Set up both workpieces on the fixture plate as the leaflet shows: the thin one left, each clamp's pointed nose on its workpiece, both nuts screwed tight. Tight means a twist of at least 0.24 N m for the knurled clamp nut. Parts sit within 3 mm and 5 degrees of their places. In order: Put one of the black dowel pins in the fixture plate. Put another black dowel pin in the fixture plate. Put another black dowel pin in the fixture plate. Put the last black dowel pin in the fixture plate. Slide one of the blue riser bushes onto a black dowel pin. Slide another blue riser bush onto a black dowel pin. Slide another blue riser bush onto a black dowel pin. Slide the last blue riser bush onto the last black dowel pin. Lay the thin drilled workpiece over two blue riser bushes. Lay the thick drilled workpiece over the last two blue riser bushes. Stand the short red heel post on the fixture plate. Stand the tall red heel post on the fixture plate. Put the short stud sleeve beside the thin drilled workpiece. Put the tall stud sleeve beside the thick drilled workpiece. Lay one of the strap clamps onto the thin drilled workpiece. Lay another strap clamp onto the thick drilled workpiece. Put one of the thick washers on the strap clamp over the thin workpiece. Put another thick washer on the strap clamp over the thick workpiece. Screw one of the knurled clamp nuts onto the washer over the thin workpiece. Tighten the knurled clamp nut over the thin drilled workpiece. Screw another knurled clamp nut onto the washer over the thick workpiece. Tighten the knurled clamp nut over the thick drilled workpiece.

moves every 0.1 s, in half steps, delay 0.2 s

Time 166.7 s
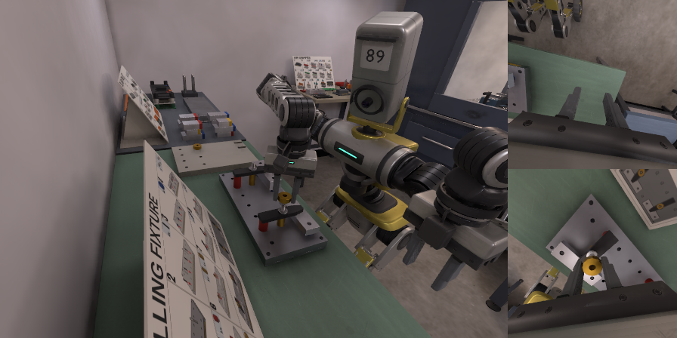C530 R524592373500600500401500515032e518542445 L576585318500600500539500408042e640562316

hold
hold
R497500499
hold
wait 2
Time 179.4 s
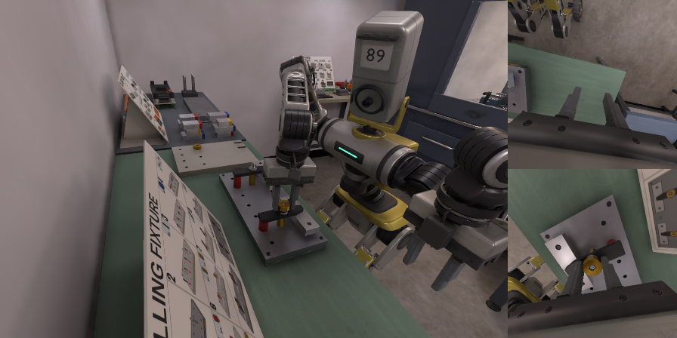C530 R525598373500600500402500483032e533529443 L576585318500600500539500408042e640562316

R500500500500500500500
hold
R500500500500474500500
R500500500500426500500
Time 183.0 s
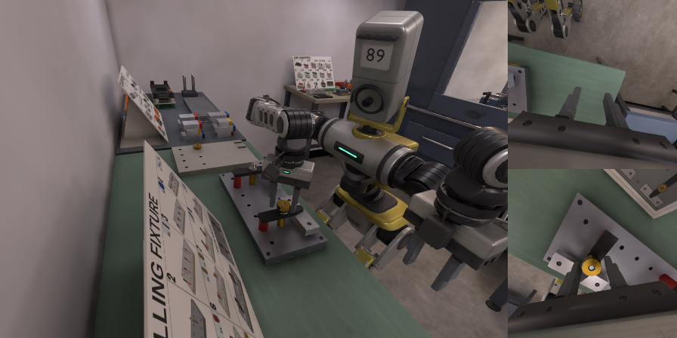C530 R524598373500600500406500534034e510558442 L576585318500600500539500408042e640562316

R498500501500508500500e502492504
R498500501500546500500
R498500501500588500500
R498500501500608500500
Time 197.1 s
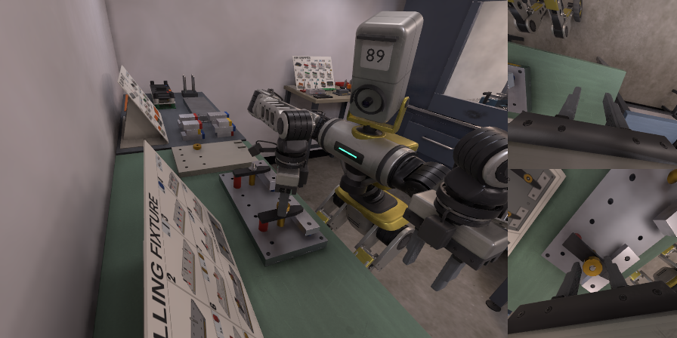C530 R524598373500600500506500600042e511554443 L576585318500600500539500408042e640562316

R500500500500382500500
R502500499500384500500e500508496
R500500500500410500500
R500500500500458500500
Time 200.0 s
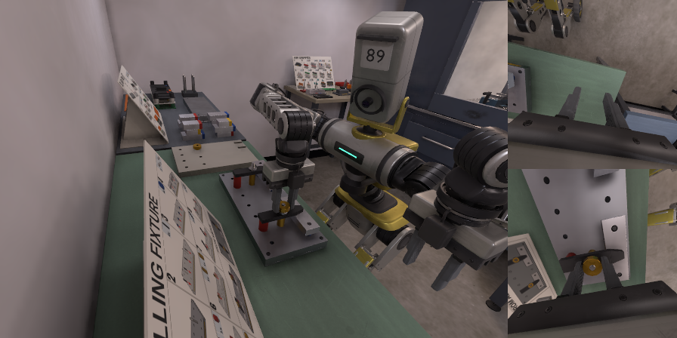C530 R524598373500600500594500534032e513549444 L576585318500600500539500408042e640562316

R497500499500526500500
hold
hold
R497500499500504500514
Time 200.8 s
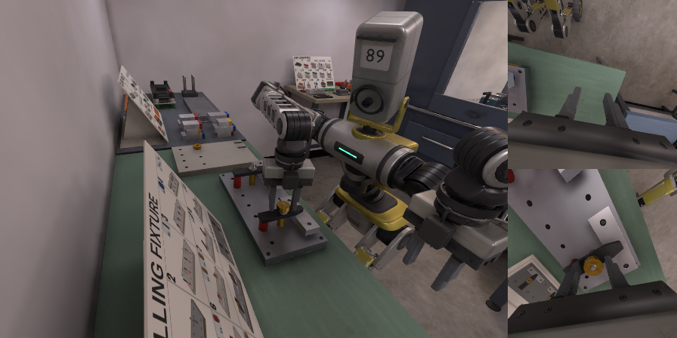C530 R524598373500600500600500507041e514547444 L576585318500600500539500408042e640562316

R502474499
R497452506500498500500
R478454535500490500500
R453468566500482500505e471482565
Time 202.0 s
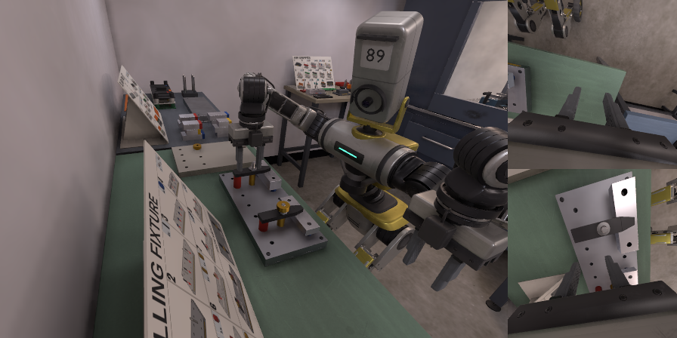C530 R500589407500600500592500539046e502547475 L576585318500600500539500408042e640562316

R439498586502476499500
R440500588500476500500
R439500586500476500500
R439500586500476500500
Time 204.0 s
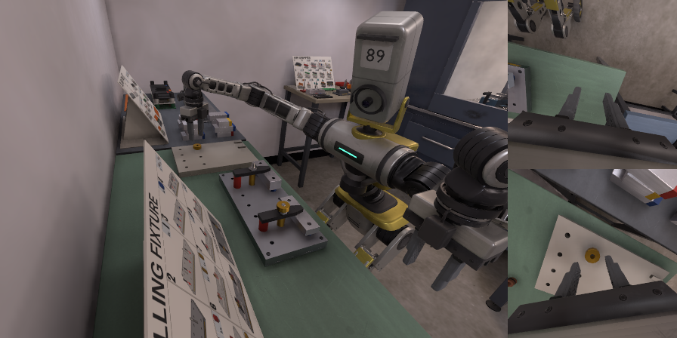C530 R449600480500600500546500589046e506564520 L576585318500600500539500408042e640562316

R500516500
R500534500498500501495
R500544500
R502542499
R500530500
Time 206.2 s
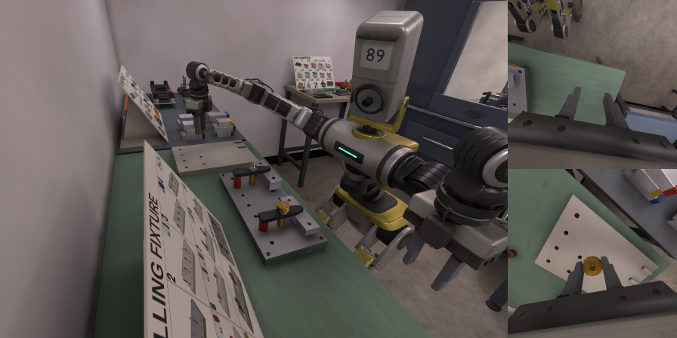C530 R456590472500600500525500597032e506561519 L576585318500600500539500408042e640562316

R573494420500432500500e499480480
R572500419499432498500e493486474
R572500419499434498500
R573500420499434498500
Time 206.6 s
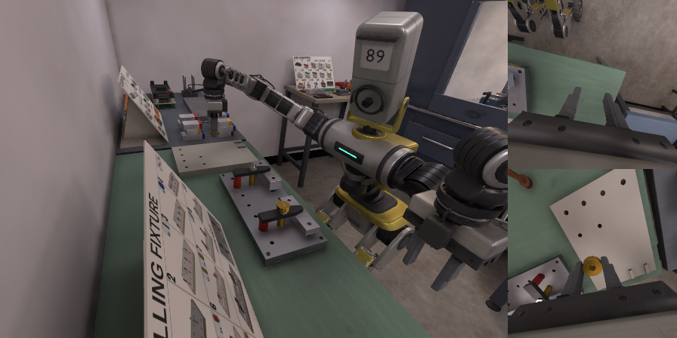C530 R472586456499600500475499597032e506556515 L576585318500600500539500408042e640562316

R573500420499432498500
R572502419499432498500
R571500420500436500500e490482442
R567502426500438500500e493480440
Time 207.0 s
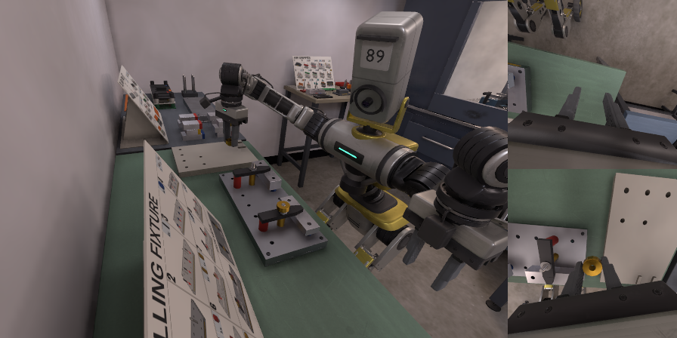C530 R488586438500600500430500572032e503553507 L576585318500600500539500408042e640562316

R558502438500446500500
R546506451499458498500
R530508466499474498500
R517508480500486500500
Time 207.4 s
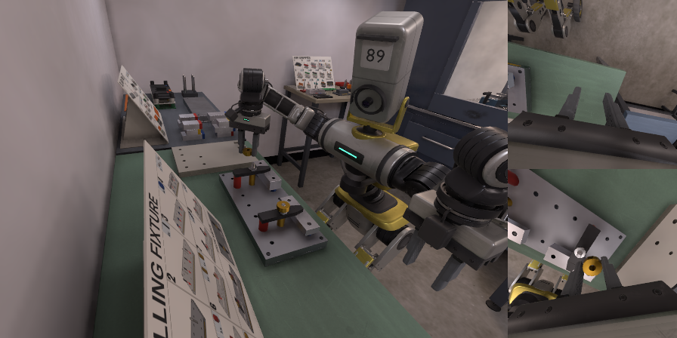C530 R502587423500600501406499535032e501549494 L576585318500600500539500408042e640562316

R507506492498494501500
hold
R498500501
hold
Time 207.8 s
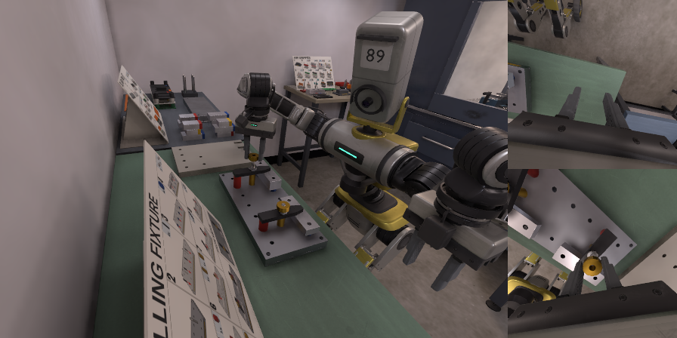C530 R505588419500600500403500525032e501550489 L576585318500600500539500408042e640562316

hold
hold
R500508500
R500516500
R500518500
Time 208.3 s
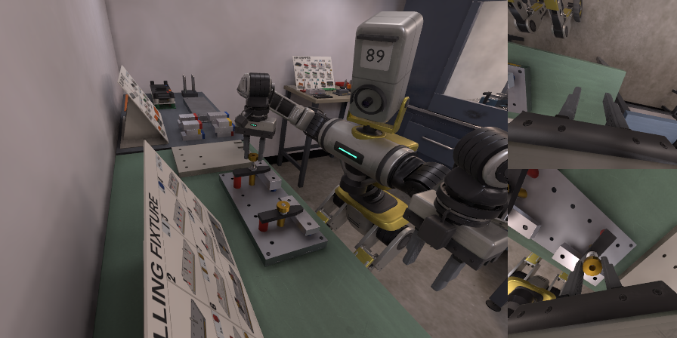C530 R505589419500600500403500526032e500550489 L576585318500600500539500408042e640562316

R501516502
R500516500
R500514500
hold
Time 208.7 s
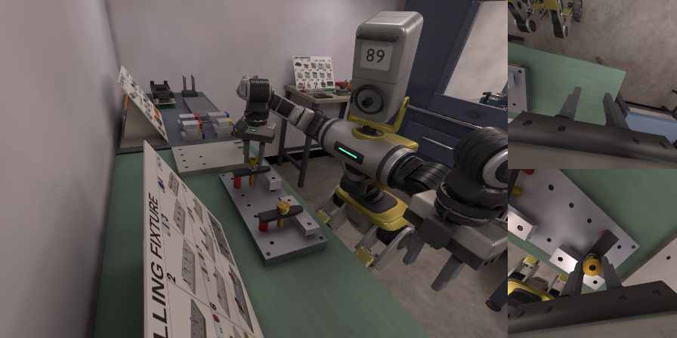C530 R505592419500600500403500526032e500552490 L576585318500600500539500408042e640562316

hold
R500502500500548500500e505488502
R500502500500596500500
R500502500500612500500e513476502
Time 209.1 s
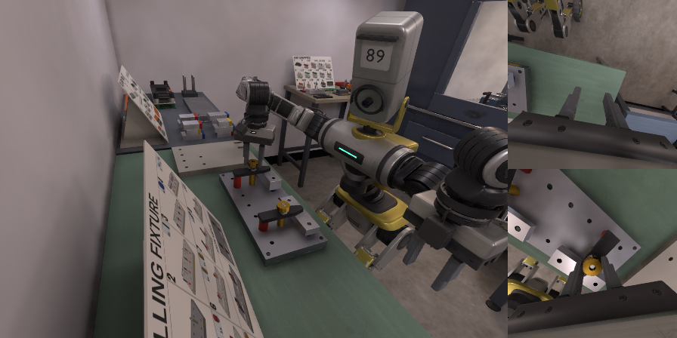C530 R505594419500600500405500530032e499552490 L576585318500600500539500408042e640562316

R500502500500614500500
R500502500500614500500
R500502500500614500500e513476502
R500502500500614500500
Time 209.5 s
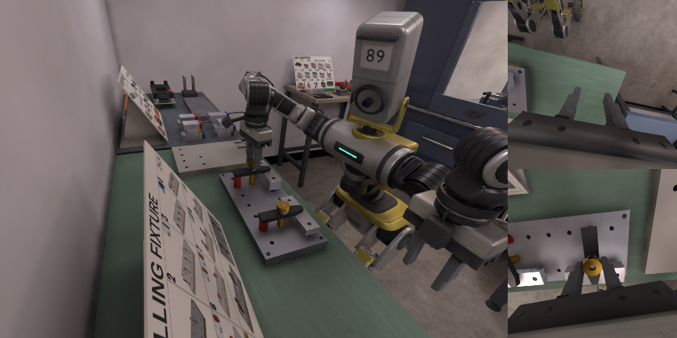C530 R505594419500600500460500592032e502548491 L576585318500600500539500408042e640562316

R500502500500614500500e517474502
R500502500500614500500
R500502500500616500500e517474502
R500502500500616500500
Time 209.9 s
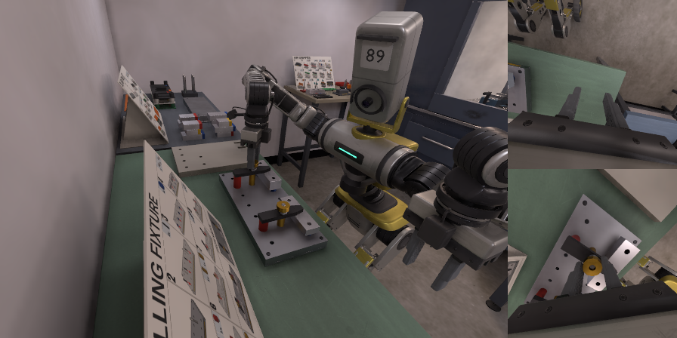C530 R505594419500600500544500590032e505542491 L576585318500600500539500408042e640562316

R500502500500614500500e521472500
R500502500500614500500
R500502500500614500500
R500502500500614500500e526470498
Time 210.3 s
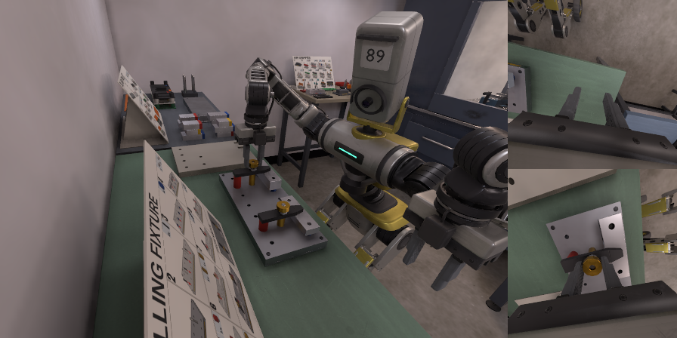C530 R505594419500600500597500524032e509536491 L576585318500600500539500408042e640562316

R500502500500614500500
R498502501500614500500
R498502501500614500500e515484499
R498502501500616500500e504494500
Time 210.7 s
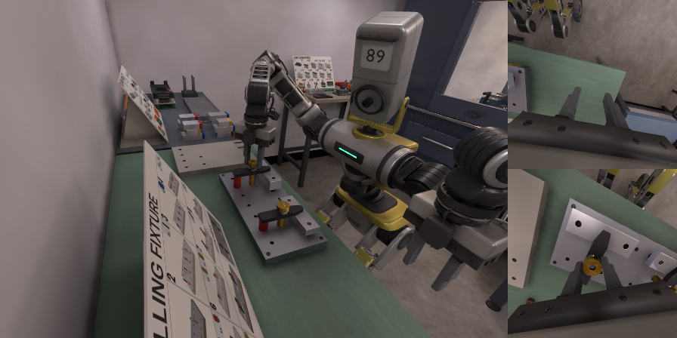C530 R505594419500600500581500442032e514530490 L576585318500600500539500408042e640562316

R498502501500616500500e503498501
R498502501501614502500e503498501
R498502501501614502500e498500501
R498502501500614500500e495504503
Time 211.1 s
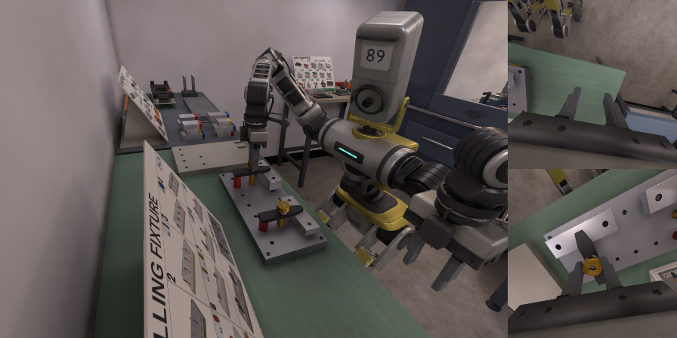C530 R505594419500600500507500400032e516528489 L576585318500600500539500408042e640562316

R498502501500614500500e500500500
R500502500501614502500e504498498
R501502502501606502500
R501500502500566500500
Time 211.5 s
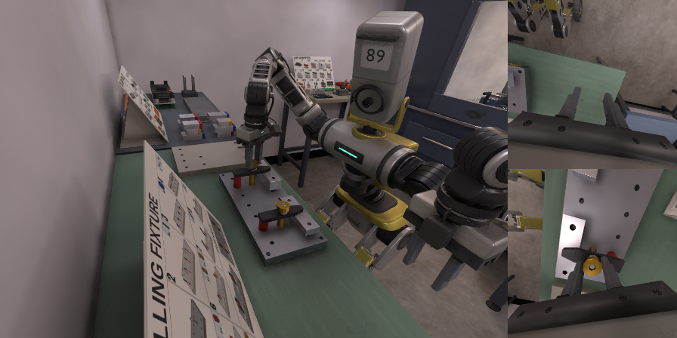C530 R505594419500600500429500430032e516528490 L576585318500600500539500408042e640562316

R501500502500524500500
hold
hold
R501500502500530500500
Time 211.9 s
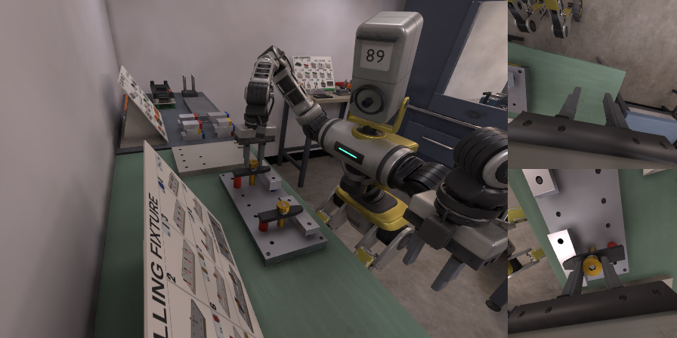C530 R505594419500600500407500464032e518526489 L576585318500600500539500408042e640562316

R501500502500556500500
R501500502500540500500
R501500502500514500500
hold
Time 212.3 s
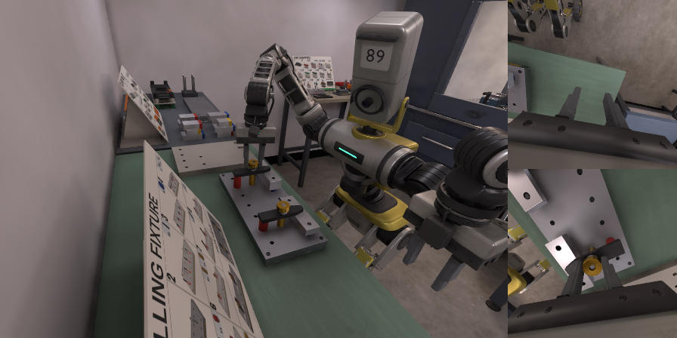C530 R505594419500600500401500488032e520525488 L576585318500600500539500408042e640562316

hold
R501502502500498500514
R501502502500498500510
hold
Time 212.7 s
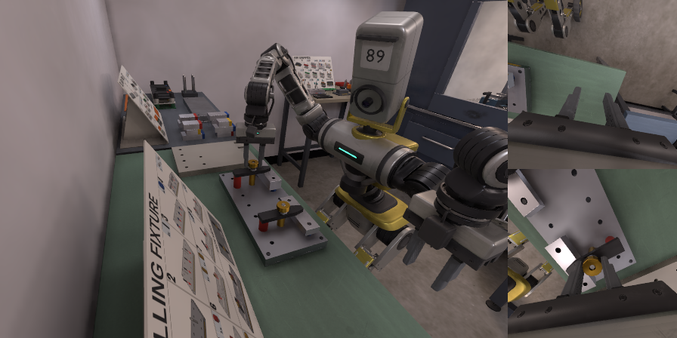C530 R505594419500600500400500491032e521524488 L576585318500600500539500408042e640562316

hold
R499498498500474500500
R499496498500426500500
R498498501500394500500
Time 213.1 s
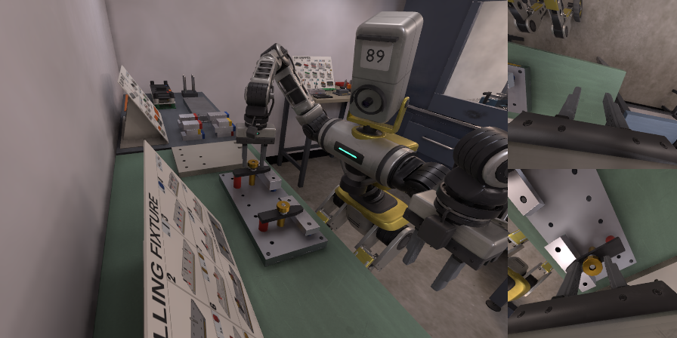C530 R505594419500600500401500488042e521524488 L576585318500600500539500408042e640562316

R500500500500384500500
R500500500500384500500
R500500500500384500500e476526506
R500500500500384500500
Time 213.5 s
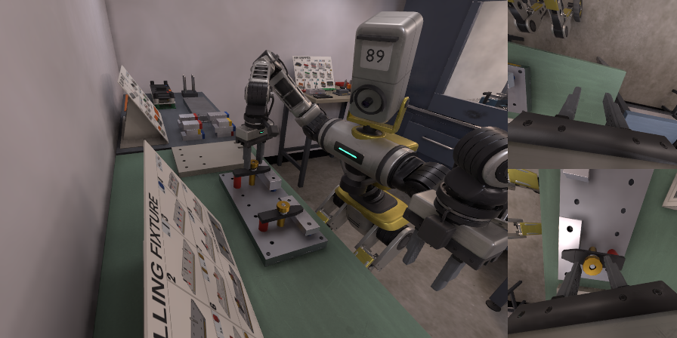C530 R505594419500600500438500422042e514530490 L576585318500600500539500408042e640562316

R500500500500384500500
R500502500500384500500
R500502500500384500500e483524502
R500500500500384500500
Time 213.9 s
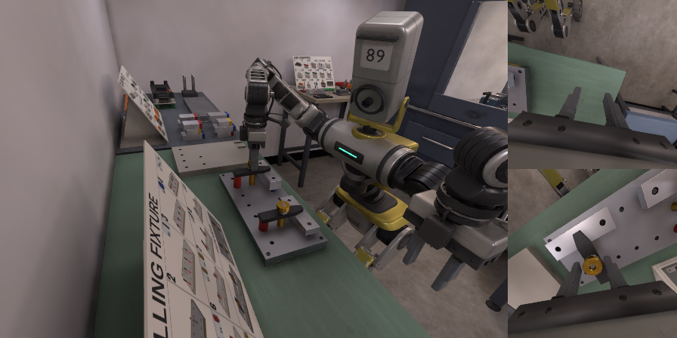C530 R505594419500600500521500402042e509537491 L576585318500600500539500408042e640562316

R500498500500384500500
R500500500500384500500
R500500500500384500500e487522500
R500500500500382500500
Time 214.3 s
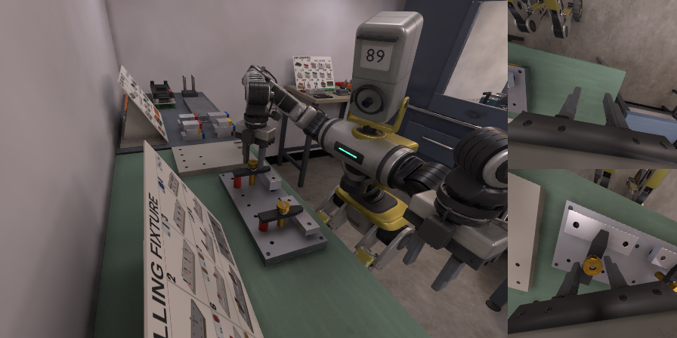C530 R505594419500600500589500454042e505542491 L576585318500600500539500408042e640562316

R500502500500382500500
R500502500500384500500e489520497
R500500500500384500500
R500500500500384500500
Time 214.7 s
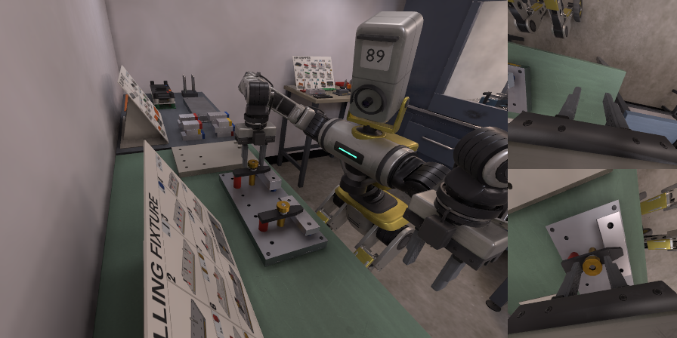C530 R505594419500600500591500541042e502548491 L576585318500600500539500408042e640562316

R500502500502384499500
R500500500500384500500e493518495
R502500499500384500500
R500500500500384500500
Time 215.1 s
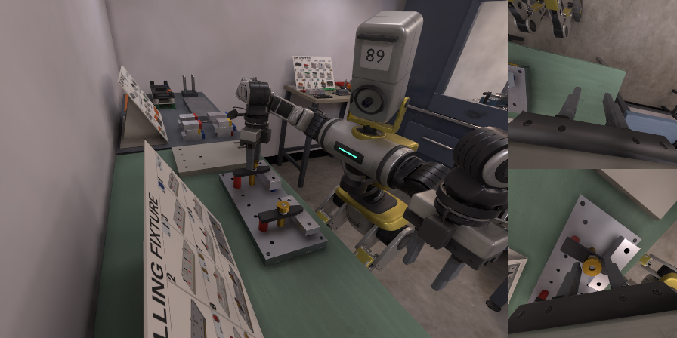C530 R505594419500600500527500596042e499553490 L576585318500600500539500408042e640562316

R499500498502384499500e492518493
R500500500500384500500e500498500
R500500500500382500500
R500500500500408500500e499504498
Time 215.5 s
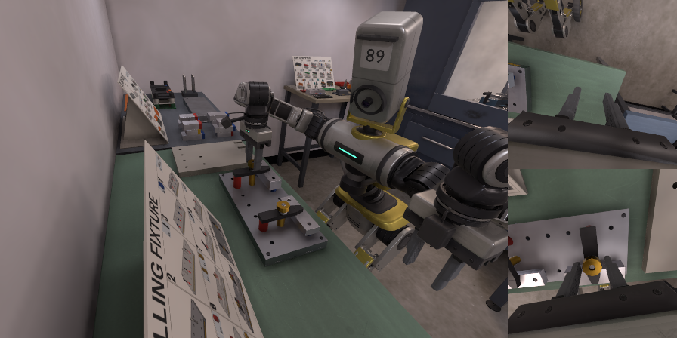C530 R505594419500600500443500582042e497557488 L576585318500600500539500408042e640562316

R500500500500456500500
hold
R500500500
hold
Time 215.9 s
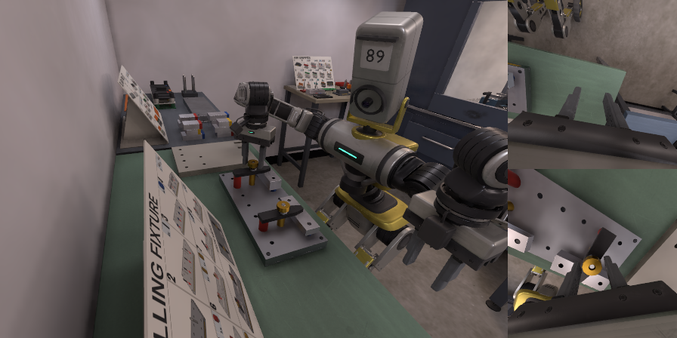C530 R505594419500600500409500541042e497557489 L576585318500600500539500408042e640562316

hold
R500500500500500500475
hold
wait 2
R500500500500508500500
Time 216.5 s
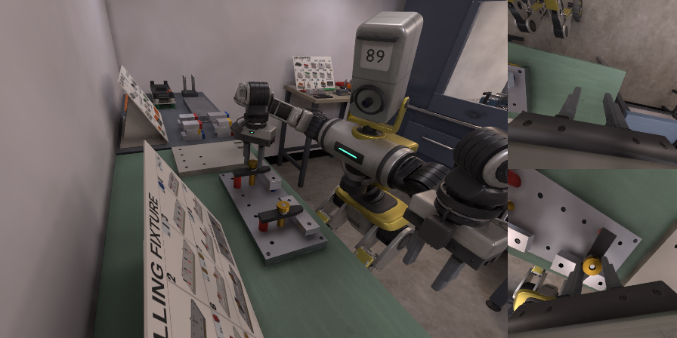C530 R505594419500600500409500541032e497557489 L576585318500600500539500408042e640562316

R500500500500548500500
R500500500500590500500
R500500500500606500500e507480505
R500500500500610500500
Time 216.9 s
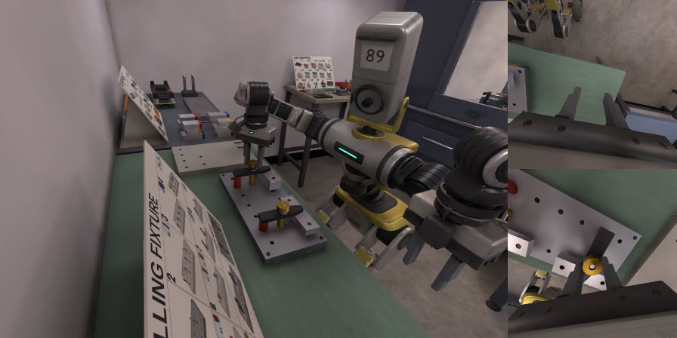C530 R505594419500600500416500555032e498557489 L576585318500600500539500408042e640562316

R500500500500610500500
R500500500500610500500e512476505
R500500500500610500500
R498500501500610500500
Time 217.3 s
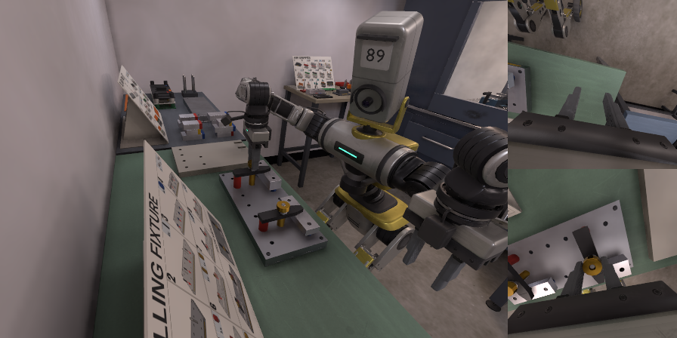C530 R505594419500600500483500599032e499553490 L576585318500600500539500408042e640562316

R498500501500610500500
R500500500500612500500e514474504
R500500500500612500500
R500500500500610500500
